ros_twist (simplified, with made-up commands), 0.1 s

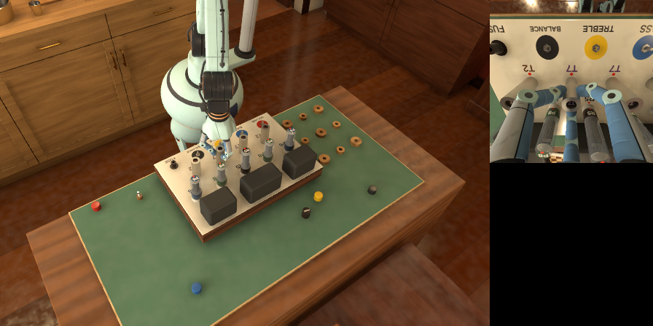R 343 -187 122, 0 -1 -100, 50 87 -1, 19, tips 0 -17 145, 14 8 144, -16 10 144. Base. Camera 1014 -583 999, -52 38 -77, 57 82 3

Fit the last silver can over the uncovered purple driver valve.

twist: {linear: {x: -0.007, y: 0.004, z: 0.014}, angular: {x: 0.00, y: 0.00, z: 0.00}}
gripper: {position: 0.029}
thumb: {thumb_x: 0.000, thumb_y: 0.000, thumb_z: 0.000}
index: {index_x: 0.000, index_y: 0.000, index_z: 0.000}
middle: {middle_x: 0.000, middle_y: 0.000, middle_z: 0.000}
cmd_vel: {linear: {x: 0.000, y: 0.000}, angular: {z: 0.00}}
